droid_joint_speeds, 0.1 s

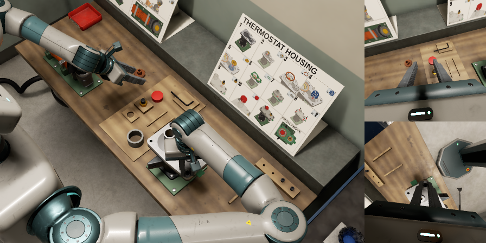R joints 86 45 -93 131 -96 88 -143, 453 -184 1031, 0 0 -100, -76 65 0, 18. L joints 70 55 -90 129 -148 70 75, 606 230 990, 62 -10 -78, -16 -99 1, 54. Torso joints 818. Base. Camera 32 -588 2234, 38 38 -84, 71 -70 0

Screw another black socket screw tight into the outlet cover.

[0.01, 0.01, -0.04, -0.02, 0.00, -0.03, 0.02, 1.00, -0.01, 0.00, 0.00, 0.00, -0.01, 0.00, 0.00, 0.58, 0.004, 0.000, 0.000, 0.00]
